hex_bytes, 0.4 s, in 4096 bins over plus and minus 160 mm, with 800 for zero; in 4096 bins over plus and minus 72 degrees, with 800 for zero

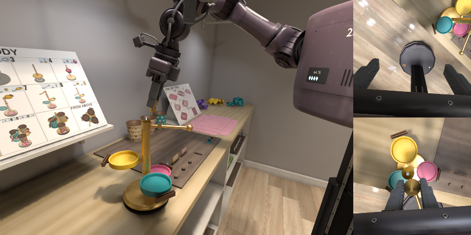R -63 112 513, -27 96 5, 19 0 98, 25. L 25 -78 286, 0 100 0, -12 0 99, 110. Base. Camera 443, 1 29 96, 100 -4 0

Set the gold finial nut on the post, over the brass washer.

803812811800800800FFF800800800800800800000800800800
